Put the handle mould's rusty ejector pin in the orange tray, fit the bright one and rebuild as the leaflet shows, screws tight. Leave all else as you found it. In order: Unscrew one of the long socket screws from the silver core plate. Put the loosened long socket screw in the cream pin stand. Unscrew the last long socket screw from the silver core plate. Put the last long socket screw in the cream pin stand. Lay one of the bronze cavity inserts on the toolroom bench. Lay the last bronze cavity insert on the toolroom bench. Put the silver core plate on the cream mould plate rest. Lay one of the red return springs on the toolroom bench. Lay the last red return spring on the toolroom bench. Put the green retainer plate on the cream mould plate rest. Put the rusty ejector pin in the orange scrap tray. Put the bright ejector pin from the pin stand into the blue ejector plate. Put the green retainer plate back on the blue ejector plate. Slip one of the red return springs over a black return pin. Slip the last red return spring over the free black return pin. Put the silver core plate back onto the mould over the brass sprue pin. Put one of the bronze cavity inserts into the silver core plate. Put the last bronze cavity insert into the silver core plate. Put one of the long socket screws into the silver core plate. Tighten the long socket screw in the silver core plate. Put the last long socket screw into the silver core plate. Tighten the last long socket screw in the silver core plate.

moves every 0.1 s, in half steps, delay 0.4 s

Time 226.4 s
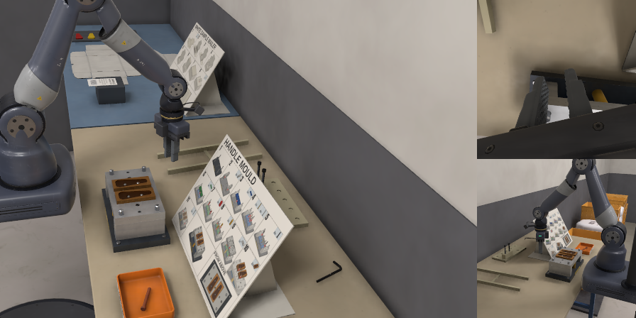C530 R466696582500600499572500430022e413572562

R588500527502464499500
R587500525501464497500
R587500525499464498500
R587500525500464500500
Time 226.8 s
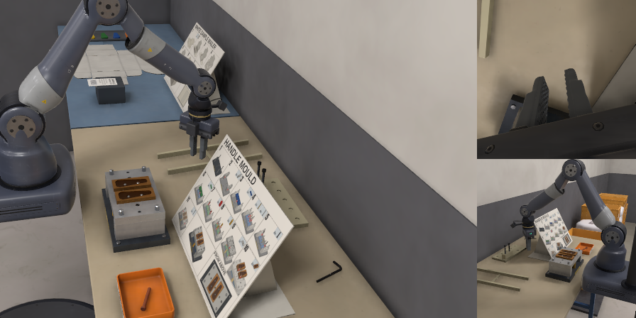C530 R486696588500600499588500453022e424580565

R590500517502464499500
R594500505501464497500
R590500481501468497500
R582500453502474499500
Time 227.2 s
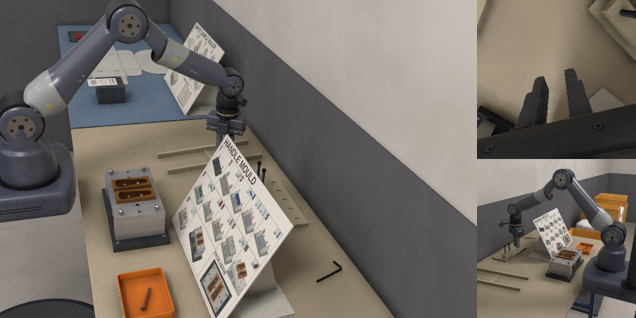C530 R505697594500600499598500479022e436592569

R567502443500482500500
R545506454499488498500
R524506474501494497500
R508502488
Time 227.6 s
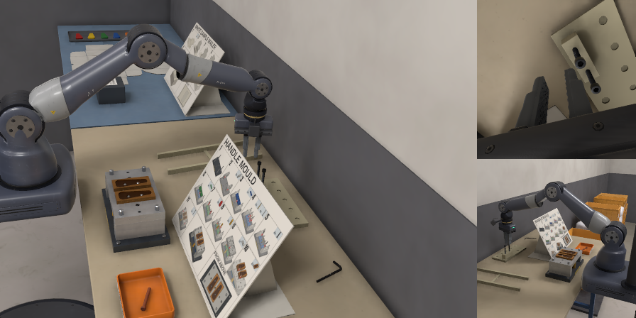C530 R525697593500600500600500505022e447608570

hold
hold
hold
hold
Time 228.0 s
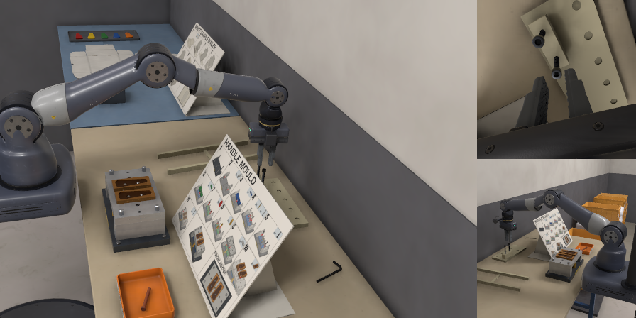C530 R534699584500600500599500513022e454618565

hold
R498498501
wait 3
R497514499500498500500
R495528498
R495526498
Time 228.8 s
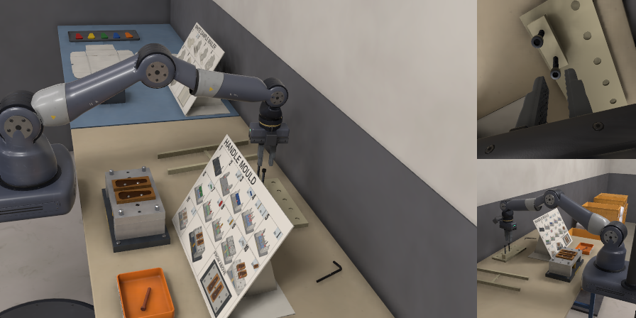C530 R534699585500600500599500513022e454618565

R499514498
R499506498
hold
R497498499500500500478
hold
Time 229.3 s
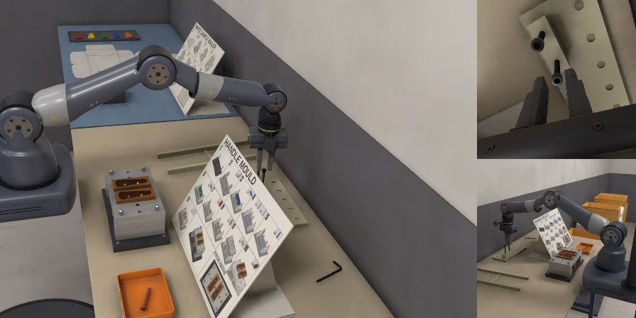C530 R534703584500600500599500514022e454620565

hold
hold
hold
R497494499
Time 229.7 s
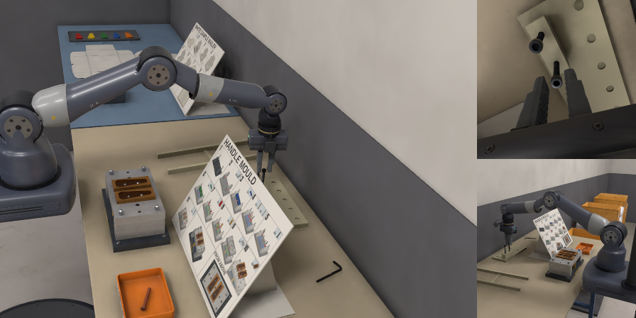C530 R534704584500600500599500514016e455620565

R497488499
R499484498
R499486498
hold
R497496499
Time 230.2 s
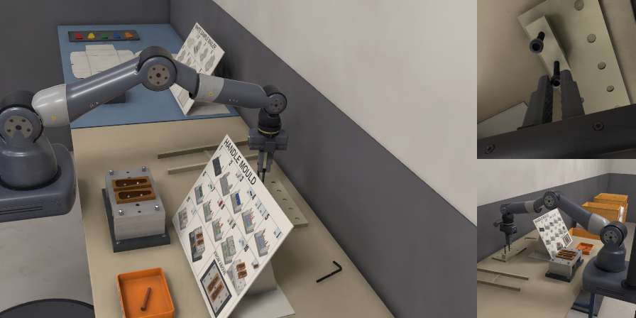C530 R534704584500600500599500514012e454620565

hold
hold
R500474500
R498446501
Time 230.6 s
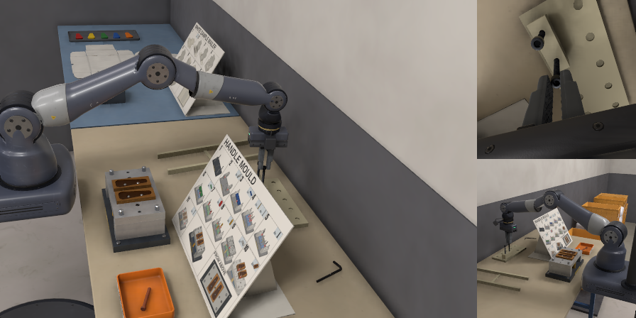C530 R534702584500600500599500514012e454619565

R491422504
R482412510
R466416523500498500500
R449430538500496500500
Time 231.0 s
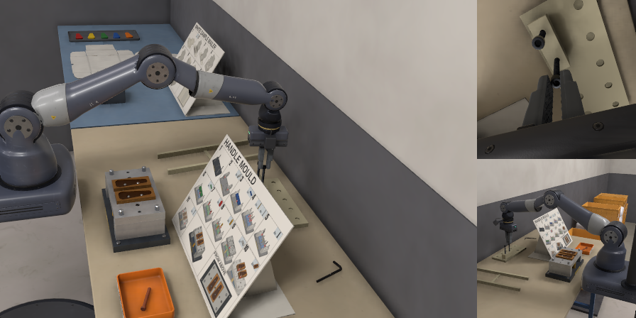C530 R534700584500600500599500514012e454619565

R431458552498494501500
R415482556498490501500
R404494535501484502500
R397496503503480501500
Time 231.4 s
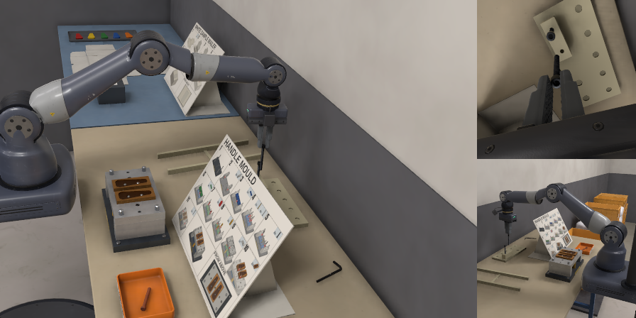C530 R530682587500600500599500514012e449608566

R400496469500476500500
R405496447500472500500
R409498437501470502500
R408498433499470503500
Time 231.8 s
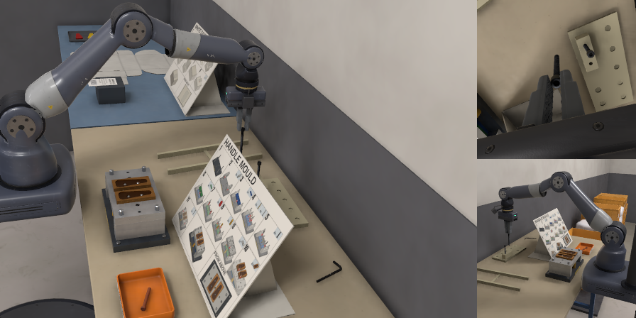C530 R513677598500600499598500522012e436593570

R408498433498472501500
R410496434500472500500
R410496434500470500500
R409498435498470501500
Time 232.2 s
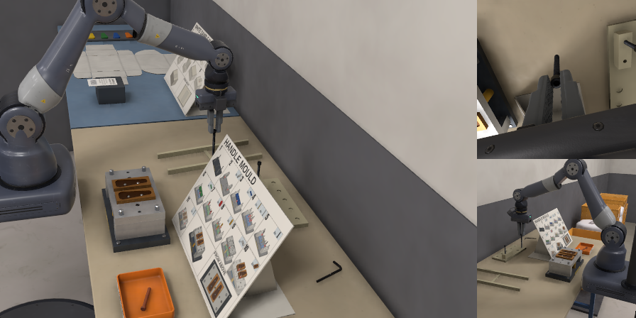C530 R492676589501600500591499541012e421577563

R411498436499472503500
R411498436499472503500
R411498436498472501500
R416498432500472500500
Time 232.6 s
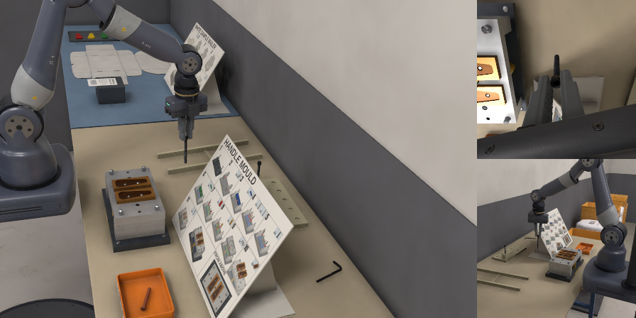C530 R472676574501600500579499561012e405568555

R438498418500474500500
R463498405498478501500
R497498399498484501500
R522500399498488501500
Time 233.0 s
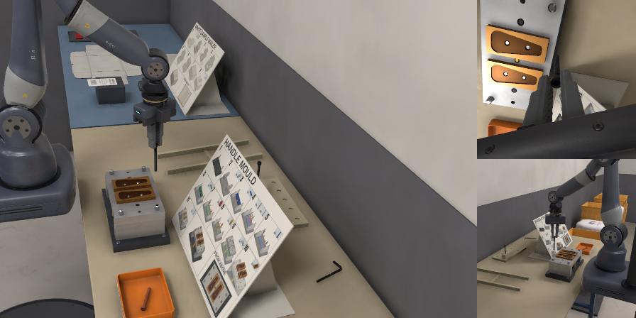C530 R453676560500600500564500577012e388563549

R531510406498492501500
R529520420498494501500
R518528451
R509532481
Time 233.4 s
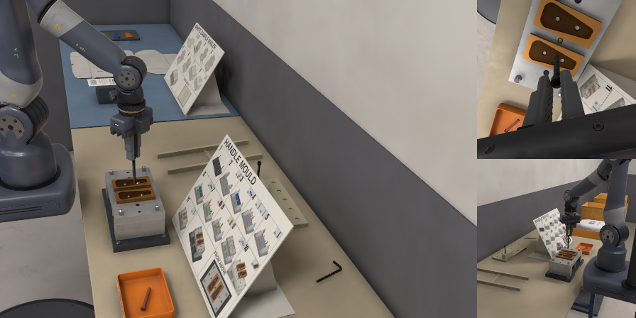C530 R444675540501600500550499586012e379561545

R505522496
hold
hold
hold
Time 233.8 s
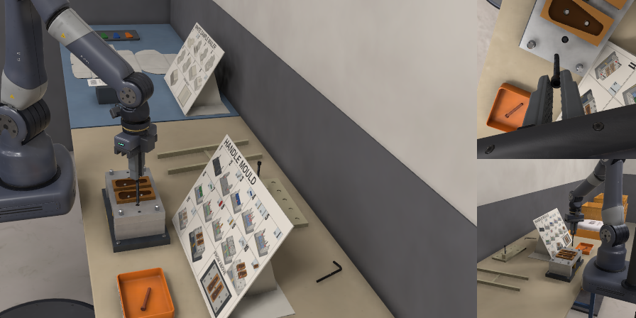C530 R449679524500600500546500589012e389563541

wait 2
R503500501
hold
R500500500
hold
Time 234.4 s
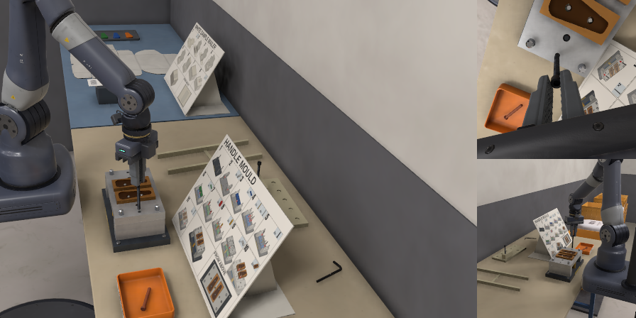C530 R449682524500600499546500589012e391563540

hold
R499508498
R499516498500498500500
R500520500
R500516500
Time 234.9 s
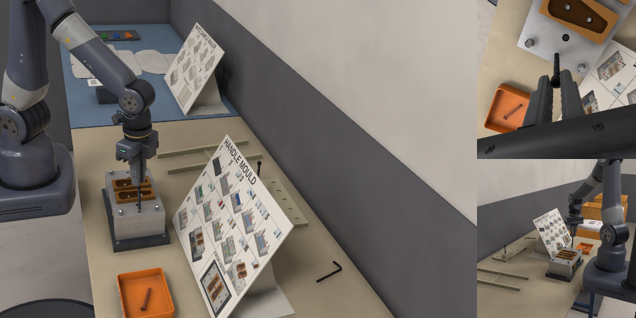C530 R450682524500600500546500589012e392563540

R500508500
hold
R500500500
hold
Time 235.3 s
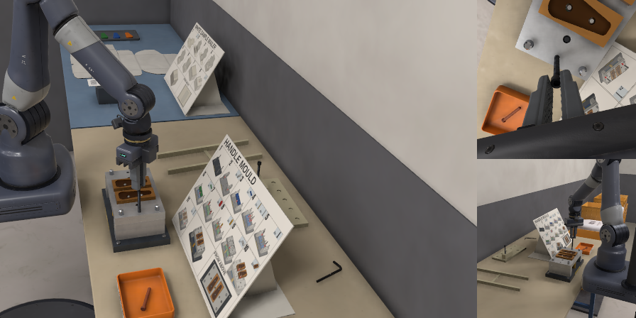C530 R450686524500600500545501589012e394564539

R500502500
R499518498
R499536498
R500546500
R500550500
R500548500
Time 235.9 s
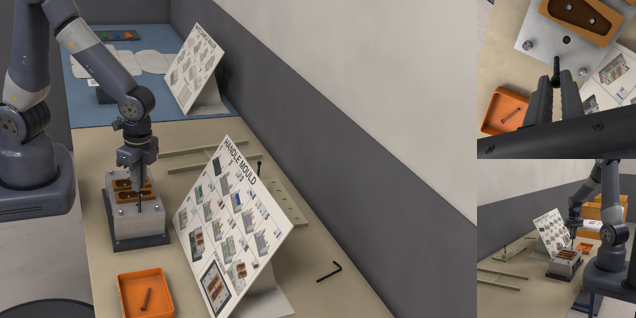C530 R450687524500600499545500589012e395564539

R500540500
R500528500
R499518498
hold
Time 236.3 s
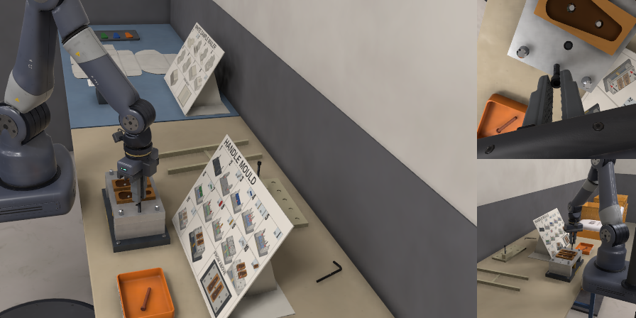C530 R450696524500600500545501589012e404567537

hold
R500504500500548500500
R500504500500594500500
R500504500499610498500
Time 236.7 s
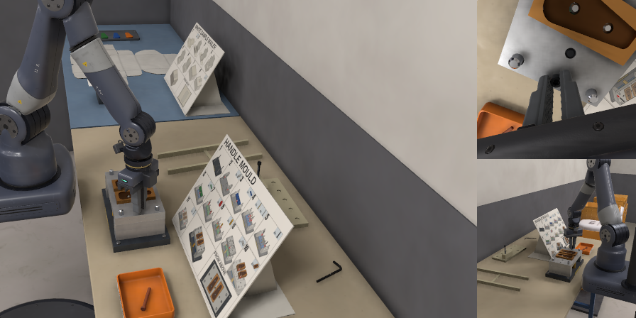C530 R450703524500600500545500589011e410570535

R500504500499610498500
R500504500500610500500
R500504500500612500500
R500504500500612500500
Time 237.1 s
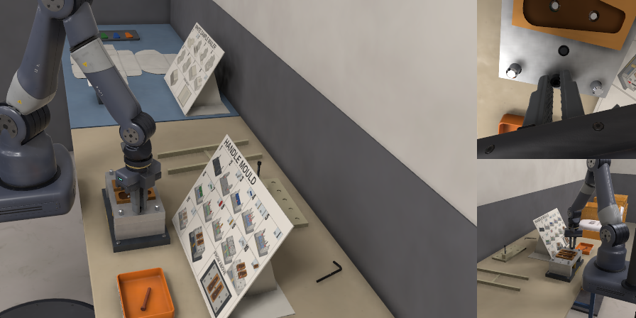C530 R450703523500600500580500561011e410570535

R502504499500610500500
R502504499499610498500
R503504501499612498500
R503504501499612498500
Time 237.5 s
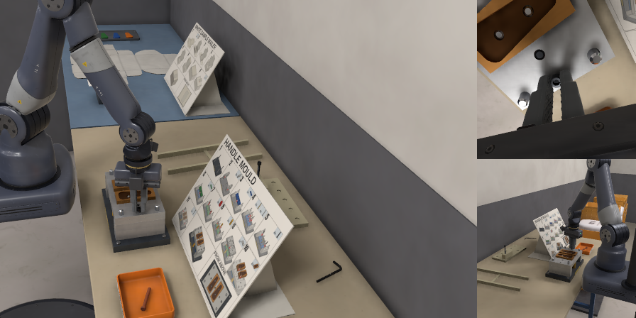C530 R450703523500600499598500481011e410570535

R502504499499610498500
R502504499499610498500
R502504499499612498500
R502504499499612498500
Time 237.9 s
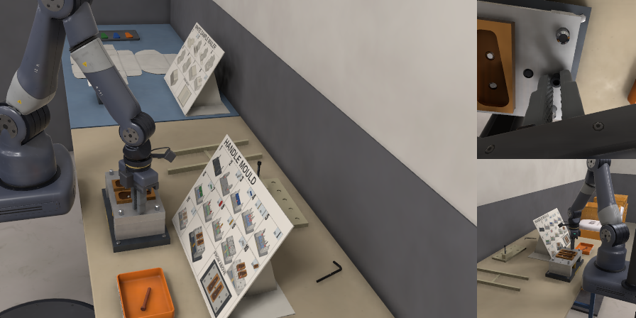C530 R449703523500600499561500420011e410570535

R504502498499612498500
R504502498499612498500
R504502498499612498500
R502502499499612498500
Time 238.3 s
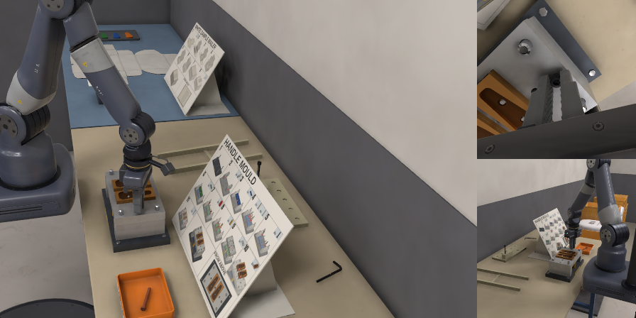C530 R449703524500600499482499402011e410570535

R501504497499612498500
R501504497499610498500
R501504497499612498500
R501502497499612498500
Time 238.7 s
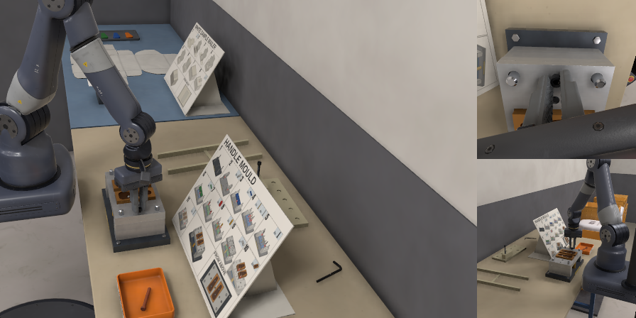C530 R449703524499600499415499448011e410570535

R501502497499610498500
R501502497499610498500
R501502497499612498500
R499502498500612500500
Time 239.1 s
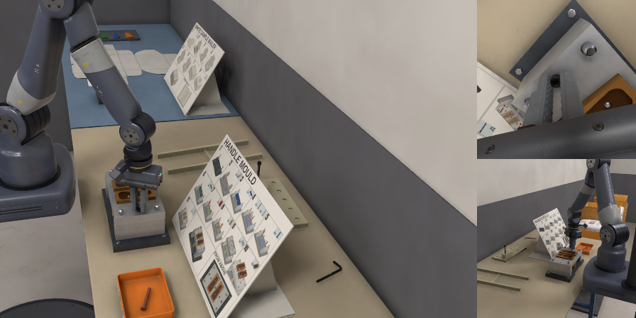C530 R450703524500600500404500528011e410570535

R499504498500596500514
R499502498498518501505
R499502498498436501500
R500500500500400500500
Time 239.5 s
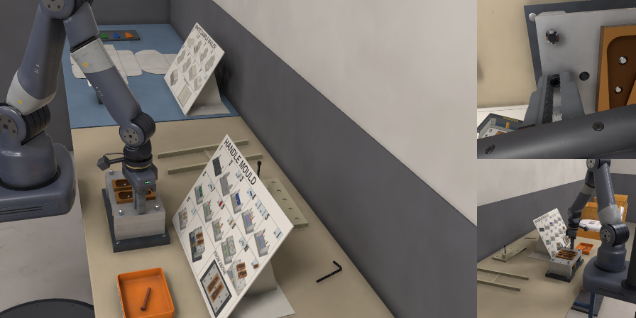C530 R450703524500600500457500590011e410570535

R500498500500390500500
R500498500500390500500
R498500501500388500500
R498500501501390502500
